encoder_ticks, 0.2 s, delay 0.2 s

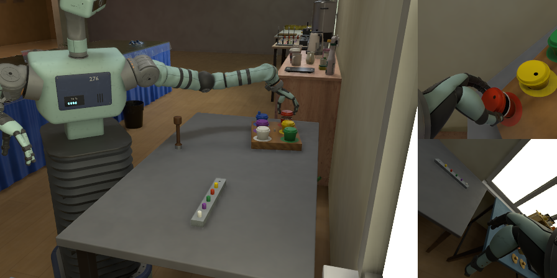R joints 56 72 -22 116 107 -91 43, 511 -236 215, 0 0 -100, 82 57 0, 81, tips 13 -10 103, 18 89 104, 3 90 105. L joints -15 68 59 49 80 -76 15, 191 868 97, 0 0 -100, -54 -84 0, 52, tips 13 -9 104, 20 -74 106, 5 -73 105. Torso joints 187. Base. Camera 1475 -204 575, -83 43 -35, 46 89 0
2684,2868,1800,3363,3267,1007,2539,81,13,-10,103,18,89,104,3,90,105,1879,2827,2722,2610,2958,1189,2216,52,13,-9,104,20,-74,106,5,-73,105,187,0,0,2048

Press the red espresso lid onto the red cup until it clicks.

2684,2868,1800,3363,3267,1007,2539,81,13,-10,103,18,89,104,3,90,105,1882,2822,2717,2610,2954,1195,2214,37,14,-30,101,19,-65,106,5,-61,103,187,0,0,2048
